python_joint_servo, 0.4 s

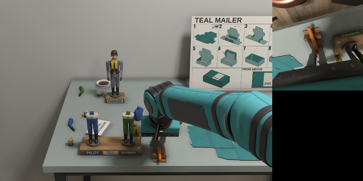R joints 19 -27 139 -11 48 28, 407 -151 23, 29 -25 -92, 65 76 0, 10. Base. Camera -282 534 718, 67 -58 -46, -65 -76 0
arm.servo_j([0.326, -0.474, 2.424, -0.196, 0.829, 0.488])
arm.gripper.move(0.010)
base.move(0.000, 0.000, 0.000)

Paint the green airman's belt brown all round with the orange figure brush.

arm.servo_j([0.327, -0.445, 2.239, -0.145, 1.011, 0.540])
arm.gripper.move(0.000)
